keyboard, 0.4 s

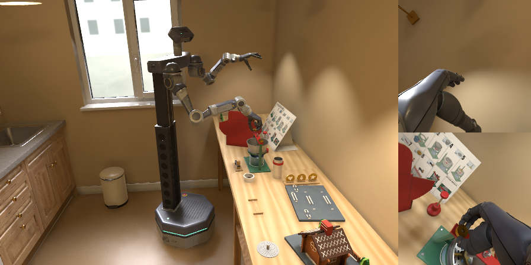R 352 715 1836, 0 100 0, 98 0 20, 21, tips 15 29 124, 24 66 126, 6 65 125, -10 40 63, -21 39 56. L 439 344 2337, 76 64 -4, -64 76 4, 96, tips 15 12 123, 21 -106 124, 4 -106 125, -13 -107 122, -28 -104 102. Base. Camera 942, -1 37 93, 100 4 0

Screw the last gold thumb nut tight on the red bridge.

R> e44 x15 thumb 1 1 0 index 0 -1 -1 ring 0 0 -3 little -1 0 -2
